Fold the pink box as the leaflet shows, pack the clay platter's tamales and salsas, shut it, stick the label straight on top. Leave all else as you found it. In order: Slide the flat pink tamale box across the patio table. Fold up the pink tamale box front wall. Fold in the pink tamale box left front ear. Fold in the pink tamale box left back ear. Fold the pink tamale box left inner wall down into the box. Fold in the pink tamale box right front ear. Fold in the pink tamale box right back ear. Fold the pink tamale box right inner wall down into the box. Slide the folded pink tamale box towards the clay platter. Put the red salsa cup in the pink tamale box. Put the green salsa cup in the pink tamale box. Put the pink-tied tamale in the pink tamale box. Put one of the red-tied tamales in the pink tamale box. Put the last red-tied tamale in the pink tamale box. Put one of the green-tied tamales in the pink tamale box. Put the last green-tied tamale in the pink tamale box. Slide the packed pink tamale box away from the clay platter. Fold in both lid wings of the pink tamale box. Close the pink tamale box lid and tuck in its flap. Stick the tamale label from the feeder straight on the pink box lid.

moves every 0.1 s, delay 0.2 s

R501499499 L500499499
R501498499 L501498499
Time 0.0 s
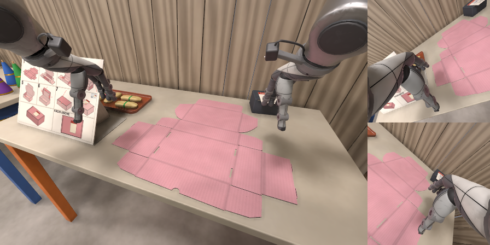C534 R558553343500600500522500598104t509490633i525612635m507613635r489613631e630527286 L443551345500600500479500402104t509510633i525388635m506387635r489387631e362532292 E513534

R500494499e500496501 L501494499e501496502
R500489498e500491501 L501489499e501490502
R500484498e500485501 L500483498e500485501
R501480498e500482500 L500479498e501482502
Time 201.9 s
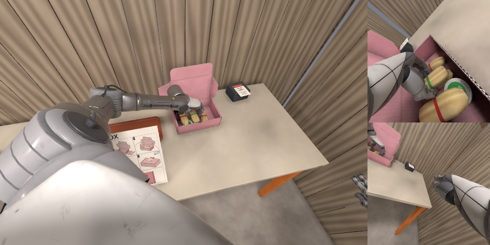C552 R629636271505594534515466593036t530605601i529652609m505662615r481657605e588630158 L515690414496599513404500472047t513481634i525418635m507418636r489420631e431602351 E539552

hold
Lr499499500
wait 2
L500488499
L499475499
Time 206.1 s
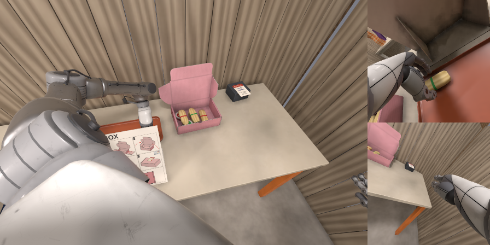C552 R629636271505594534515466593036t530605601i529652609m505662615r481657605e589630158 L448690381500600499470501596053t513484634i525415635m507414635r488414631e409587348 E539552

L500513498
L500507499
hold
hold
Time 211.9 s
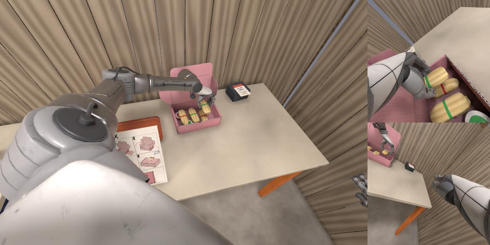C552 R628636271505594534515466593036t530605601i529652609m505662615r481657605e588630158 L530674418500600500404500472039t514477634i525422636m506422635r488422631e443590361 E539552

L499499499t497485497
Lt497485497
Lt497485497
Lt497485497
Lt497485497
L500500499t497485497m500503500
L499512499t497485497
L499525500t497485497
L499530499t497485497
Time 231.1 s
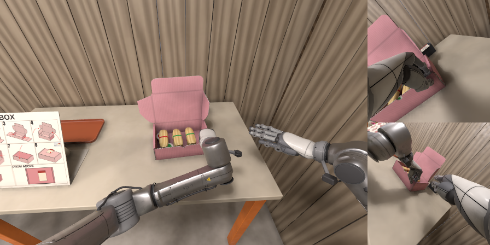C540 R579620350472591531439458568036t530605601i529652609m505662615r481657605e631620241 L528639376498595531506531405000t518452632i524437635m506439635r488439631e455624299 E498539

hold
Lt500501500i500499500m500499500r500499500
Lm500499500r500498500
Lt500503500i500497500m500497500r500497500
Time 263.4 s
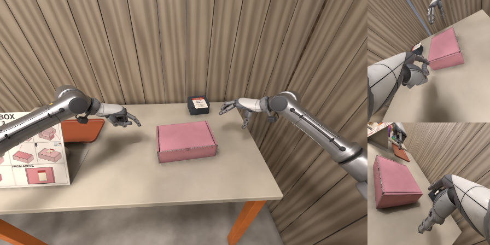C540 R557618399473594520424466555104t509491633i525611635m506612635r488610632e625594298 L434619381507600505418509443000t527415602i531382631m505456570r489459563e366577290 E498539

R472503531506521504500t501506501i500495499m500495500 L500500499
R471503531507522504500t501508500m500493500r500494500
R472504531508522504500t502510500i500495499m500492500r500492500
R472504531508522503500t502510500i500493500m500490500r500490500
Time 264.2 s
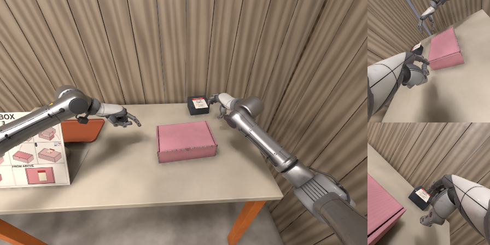C540 R535621427484586548471449581060t512513634i525590636m506589635r488589631e587617306 L434619381507600505418509443000t527415602i531382631m505456570r489459563e366577289 E498539

R487502511t500502500i500495500m500495500r500495500
R496500502502503500500t500502500i500495500m500497500r500496500
hold
Rt501511498i500492498m500496499
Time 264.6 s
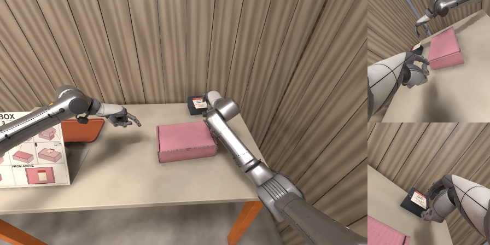C540 R530622433490584554484445582045t514520634i525582636m506580635r488582631e571620308 L435619381507600505418509443000t527415602i531382631m505456570r489459563e367577289 E498539

R500506503t500502500i500499500m500499500r500499500
R497517511t500502500i500498500m500499500
R495524517t499497501i500502501r500499500
R495525520501501500500
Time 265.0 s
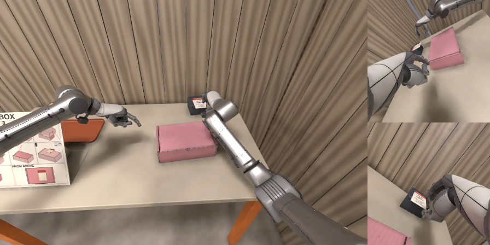C540 R530624435490583555485444582036t514525633i525577635m506578635r488579631e569620308 L434619381507600505418509443000t527415602i531382631m505456570r489459563e366577290 E498539

R496520521i500501500
R496513522
R497505521
R498501520
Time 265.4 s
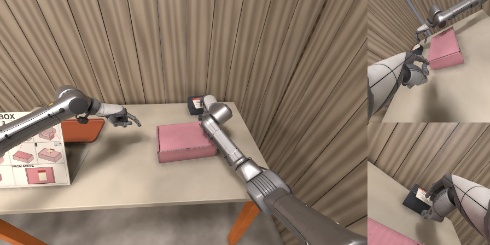C540 R527634443490583555485444582038t514523634i525578636m506578635r489579631e561616313 L434619381507600505418509443000t527415602i531382631m505456570r489459563e366577289 E498539

R498499519
R498499519
R498498514t500501500i500499500r500497500
Rt500506499i500496499m500499500
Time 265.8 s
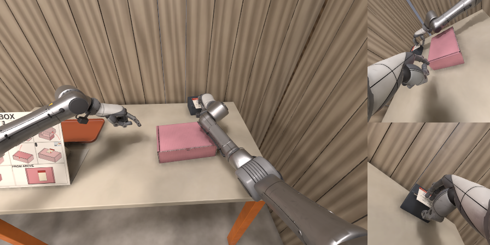C540 R526635452490583555485444582038t514523634i525578636m506578635r489579631e553606320 L434619381507600505418509443000t527415602i531382631m505456570r489459563e366577289 E498539

R502497498t500502500i500498500r500499500
R503497496t501504500i500496500m500496500r500497500
R503497496t500503500i500496500m500495500r500495500
R502497496t501504500i500495500r500495500
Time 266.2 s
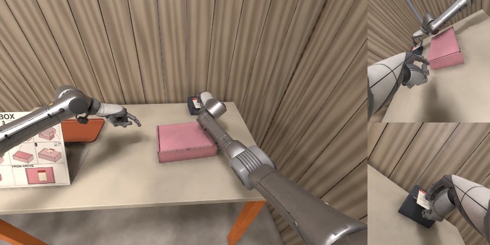C540 R525635455490583555485444582033t515526634i525575635m506577635r489576631e551603321 L435619381507600505418509443000t527415602i531382631m505456570r489459563e366577289 E498539

R502498496t501503500i500495500m500495500r500495500
R501497496t500503500i500496500m500495500r500496500
Rt500503500i500495500m500495500r500495500
R501498496t501503500i500496500m500495500r500496500
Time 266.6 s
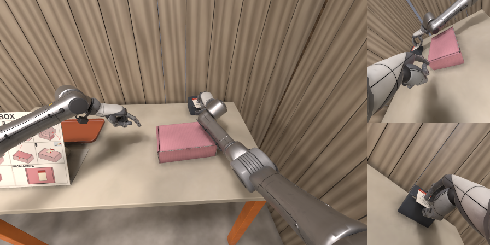C540 R525635454491583555485444581023t515530634i525569635m506571635r489570631e552605320 L434619381507600505418509443000t527415602i531382631m505456570r489459563e366577289 E498539

R501498497t501503500
Rt501504500i500495500m500495500r500495500
Ri500495500m500495500r500495500
Rt501504500i500495500m500495500r500494500
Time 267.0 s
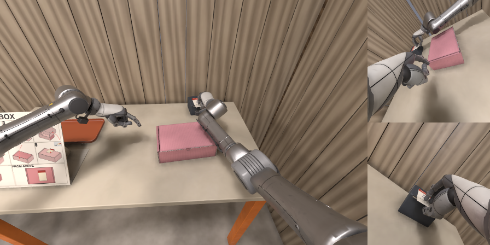C540 R525635454491583555485444581015t516534634i525565635m506565635r489565631e553605320 L434619381507600505418509443000t527415602i531382631m505456570r489459563e366577289 E498539

Ri500500499m500500499r500494500
Rt501504500m500501499r500495500
Ri500501500
Rt501505500r500499499
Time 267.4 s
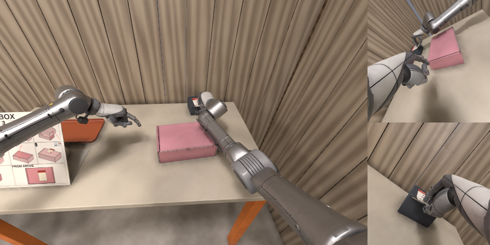C540 R525634454491583555485444581009t516537634i525562635m506562635r489558632e553605320 L434619381507600505418509443000t527415602i531382631m505456570r489459563e366577289 E498539

Rt500502499r500500499
Rt501510497i499496498m500498499
Rt502516494i498491496m500496498r500498499
R501499498t502519493i498490496m500495498r500496498
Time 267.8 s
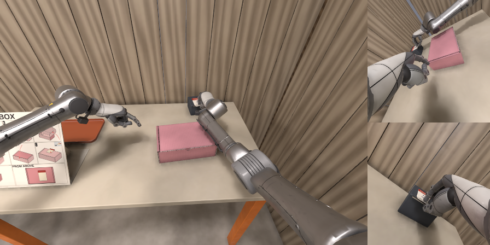C540 R525634454491583555485444581006t517540634i525562635m506563635r489559632e553605320 L434619381507600505418509443000t527415602i531382631m505456570r489459563e366577290 E498539

Rt500514494i499490496m500495498
R501497498t500512495i499490496r500495498
R501492498t500511495m500495498
R501487499t499511496
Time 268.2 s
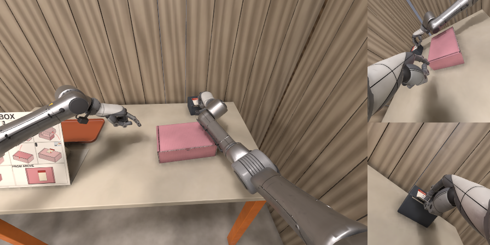C540 R525634454491583555485444581000t518546632i525561634m507561634r488559632e553605320 L434619381507600505418509443000t527415602i531382631m505456570r489459563e366577289 E498539

R500483500t499511496
R500480502t499511496m499495498r500499500
R500477504t499509496
R500476506t498510496
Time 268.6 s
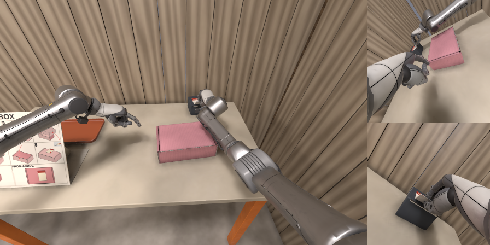C540 R525630454490583555485444581000t518548632i525559634m507560634r488555630e554604321 L434619381507600505418509443000t527415602i531382631m505456570r489459563e366577289 E498539

R500474507t498510496
R500470506t498510496
R500467503t498510496
R501465497t498510496
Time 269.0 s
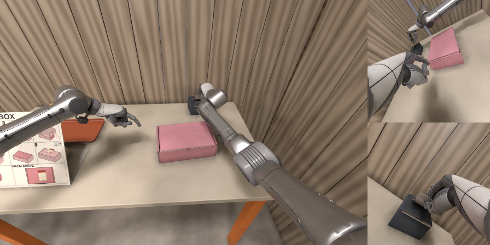C540 R525620458491583555485444582000t518547632i525559634m506560634r488555630e554598324 L434619381507600505418509443000t527415602i531382631m505456570r489459563e366577289 E498539

R503464489t498510496m500495498
R503471487t497510496
R503485491t497510496
Rt497510496
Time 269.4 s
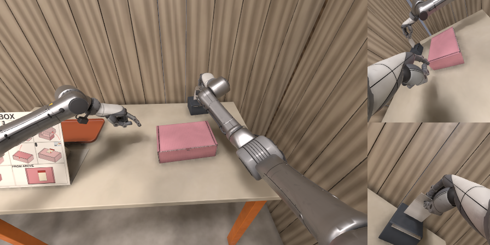C540 R525605455491583555485444581000t518547632i525559634m506560634r488555630e558597325 L434619381507600505418509443000t527415602i531382631m505456570r489459563e366577289 E498539

Rt497510496
R500499499t497510496
R497499488501500501500t496510496
R491500470505499501500t496509496
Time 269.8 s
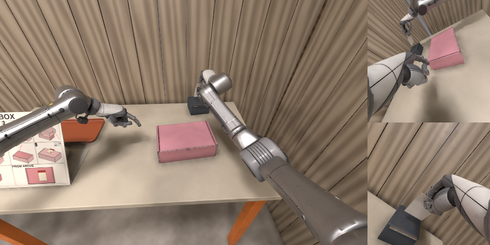C540 R525604455491583555485444582000t518547632i525559634m506559634r488555630e559597325 L434619381507600505418509443000t527415602i531382631m505456570r489459563e366577289 E498539

R488501455508499501500t496509496m500495497e516542473
R486501450508499502500t496509496i499492497e519541470
R485502450508499502500t496510496e512538469
R484503450508499502500t495510497e509534469
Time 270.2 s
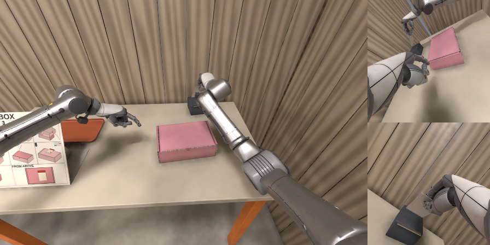C540 R521604442489578561485438577000t518547632i525559634m506559634r488555630e565613315 L434619381507600505418509443000t527415602i531382631m505456570r489459563e366577289 E498539

R484502450508499502500t495510497e510530469
R485502450508498502500t495510496e508529469
R485502450509498502500t495510496m500494497r500499500e509525470
R484502451509499502500t495510496e506524469
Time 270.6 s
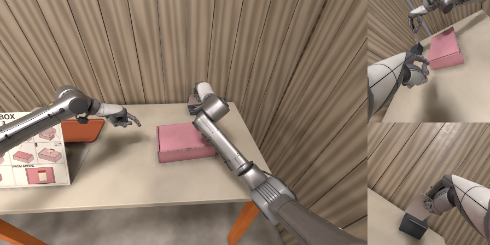C540 R515605422486570570486429569000t518547632i525559634m506559633r488555630e569626302 L434619381507600505418509443000t527415602i531382631m505456570r489459563e366577289 E498539

R484502451508499502500t495510496e506521470
R484503450508498502500t495510496e505520470
R488501461507498501500t495510496r500501500e502515475
R494501480t494510496e499508487
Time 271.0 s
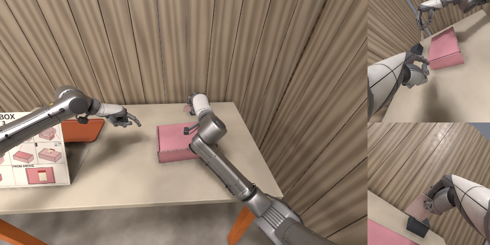C540 R507605400483560578487420559000t518547632i525559634m507559633r488554630e572636289 L434619381507600505418509443000t527415602i531382631m505456570r489459563e366577290 E498539

R499500494t494510496e499502498
Rt494510496r500499500e500500501
Rt494510496
R501499499t494510496
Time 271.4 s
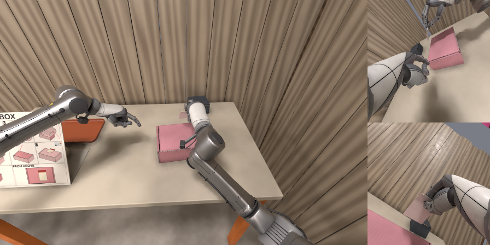C540 R505605396482557580487418556000t518547632i525559634m507559633r488555630e571638285 L434619381507600505418509443000t527415602i531382631m505456570r489459563e366577290 E498539

R501501499t494510496 L503499499
R500510499500502500500t494510496r500501500e501500499 L513500503500501501500
R499520499500503500500t494510496e502501497 L524502507500502501500
R500524498500503501500t494510496e500504492 L530504510499502501500
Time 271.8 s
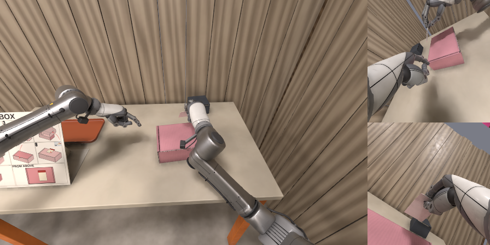C540 R505606396482557580487418556000t518547632i525559634m507559633r488554630e572638285 L435619381507600505418509443000t527415602i531382631m505456570r489459563e368577291 E498539

R501522495501502501500t494510496r500499500e501505491 L530504510499502501500
R501517491502501500500t494510496e503505490 L530503509500502501500
R502513489502501500500t494510496e508503491 L530502509
R503510488502500501500t493510496r500501500e507503491 L530503509500502500500
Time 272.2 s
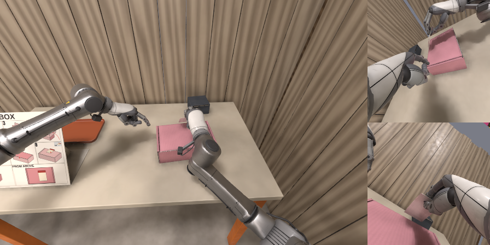C540 R505615394485557581490418556000t518547632i525559634m507559633r488554630e573640281 L446621386506600503416507446000t527415602i531382631m505456570r489459563e375580299 E498539

R503510488502500501500t493510496e505505489 L530503509500502501500
R503511489t493510496e502506487 L530504509500502501500
R502511490501500500500t493510496i498493498m499493497r500499500 L530503510501502501500
R502511490501500500500t493510496 L529503510
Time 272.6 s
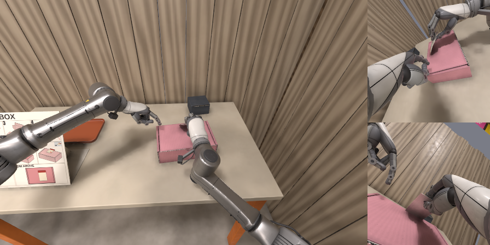C540 R506620390486554583491416554000t518547632i525559634m507559633r488555630e575642276 L459623390505600503415506448000t527415602i531382631m505456570r489459563e384581307 E498539

R502511490t494510496 L528503509500502500500
R502507493t494511496i499491497 L518502505
Rt494511496 L507500501
Rt494511496 L500498499
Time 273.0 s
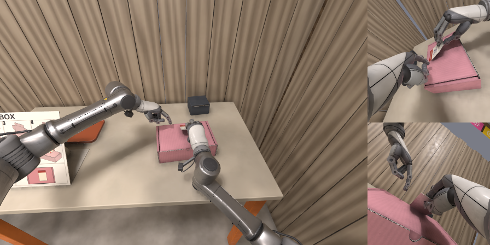C540 R506625386486553583491416553000t518546632i524559635m506558633r488554630e575644271 L470625394505600502413505451000t527415602i531382631m505456570r489459563e393583313 E498539

Rt494512495r500499500
Rt494512495
Rt494512495
R501499500t494512495
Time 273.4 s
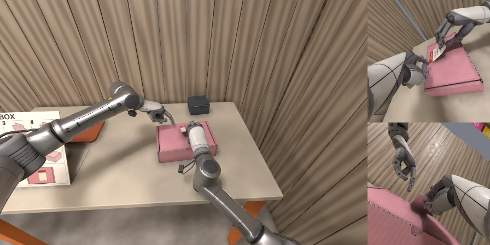C540 R506625386486554583491416553000t518546633i525558635m506558633r488553630e575644271 L470625394505600502413505451000t527415602i531382631m505456570r489459563e393583313 E498539

Rt494512495r500501500
Rt494512495
Rt494512495
Rt494512495r500499500
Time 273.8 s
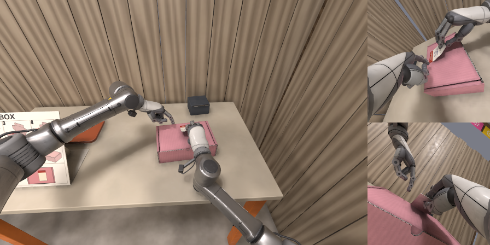C540 R507625386486554583491416553000t518546633i525558635m506558633r488553630e575644271 L470625394505600502413505451000t527415602i531382631m505456570r489459563e393583313 E498539

Rt494512495m500493496
R501499499501499500500t494512495 L512501501
R501499499501498500500t494512495r500501500 L532506505
R502500500500497500500t494512495m499494497 L544511506
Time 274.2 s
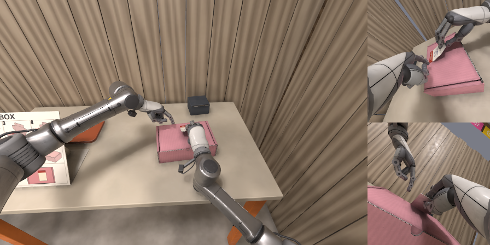C540 R506625386486553583491416553000t518546633i525558635m507558633r488553630e575644271 L470625395505600502413505451000t527415602i531382631m505456570r489459563e394583313 E498539

R502499500500497500500t494512495 L541516506
Rt494512495r500499500 L528518503
R499498498500499500500t494512495 L513517500
Rt494512495 L503516497
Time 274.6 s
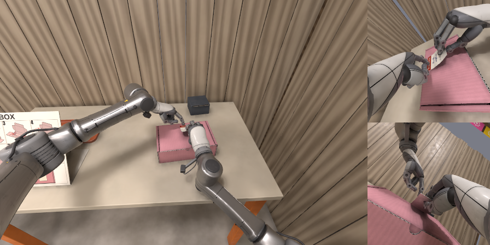C540 R506625386483553583489415552000t518546633i525558635m506558633r488554630e577644271 L486631398505600502413505451000t527415602i531382631m505456570r489459563e406586318 E498539

Rt494512495r500501500 L500514497
R500499499t497506498i499496499m500497499r500501500 L500513497
Rt500501500i500501500m500501500r500501500 L500511498
Rt500501500 L501509499499500503500
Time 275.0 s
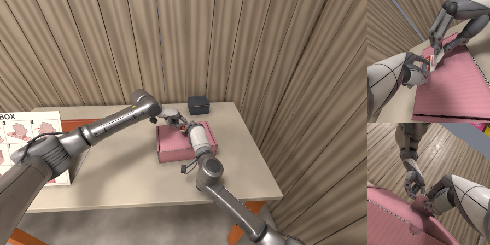C540 R507625387482553583488415552000t518546633i525558635m506557633r488553630e577644272 L488635398507600503413507451000t527415602i532379630m505456570r489459563e407590317 E498539

Rt500500499i500501500m500502500r500501500
Rt500500499i500501500 Li499504502
Rt500500499i500502500m500502500r500502500 Li499505502
Rt499496500i500506500m500505500r500505500 Li499505503
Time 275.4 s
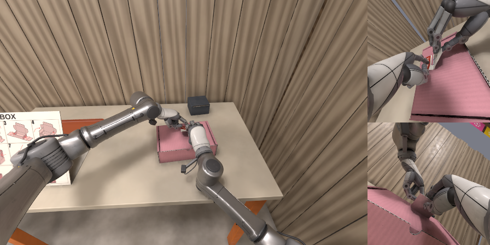C539 R507625387482553583488415552000t517543633i525559635m506559633r488554630e577644272 L488636398508600504413509451000t527415602i532378630m505456570r489459563e407590317 E498539

Rt498489500i500510500m500510501r500512500 Li498506503
Rt497483501i500512501m500513502r500517501 L501508498i498506503
Rt497481501i500510501r500513501
Rt497484500r500509501
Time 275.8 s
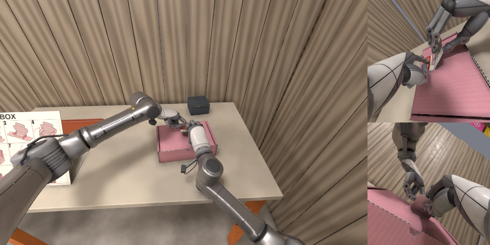C539 R506625387482553583488415552013t516537633i525567635m506567634r488563630e577644272 L488636398508600504413509451000t527415602i532379630m505456570r489459563e407590317 E498539

Rt498490500m500502500
hold
Rt500498500m500501500 Li499507503
R502500498t500501500 Li499508503
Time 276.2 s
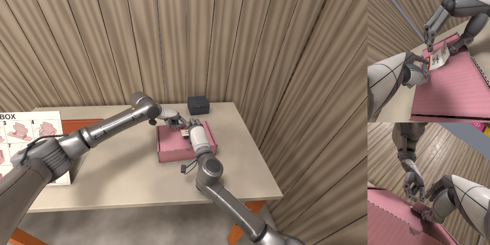C539 R506625387482553583488415552039t514519633i525575636m506574635r488575632e577644272 L488636398508600504413509451000t527415602i531378630m505456570r489459563e406590317 E498539

R502500494t500503500
R502499491t501504501
R502498489t501505500 Li498509503
R502498489t501505500 Li498509503
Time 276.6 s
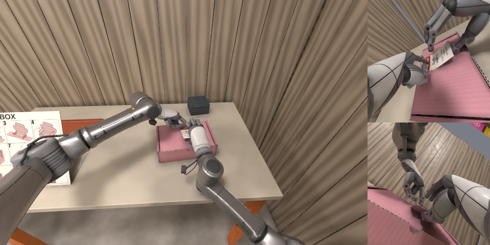C539 R507626386482553583488415552038t514521634i525575636m506575635r488575632e578644271 L488636398508600504413509451000t527415602i532379630m505456570r489459563e406590317 E498539

Rt501504500 Li496510503
Rt501504500 Li496511503
Li495512503
Li495512504
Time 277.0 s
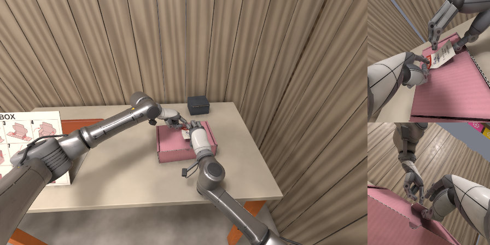C539 R507625383482553583488415552033t514525635i525575636m506575635r488575632e578644269 L488636398508600504413509451000t527415602i533379630m505456570r489459563e406590317 E498539

Li495511504
L499508497
L499508492i495512504
Rt500501499 L500508489i495512504
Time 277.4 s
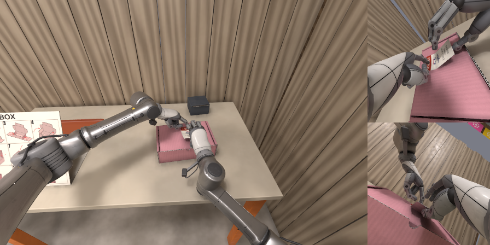C539 R507625383482553583488415552032t515527635i525575636m506575635r488575632e578645269 L488636398508600504413509452000t527415602i532379629m505456570r489459563e406590317 E498539

L500507487
L500507485i499513505
L500507484
R499499497 L501507487i502515505
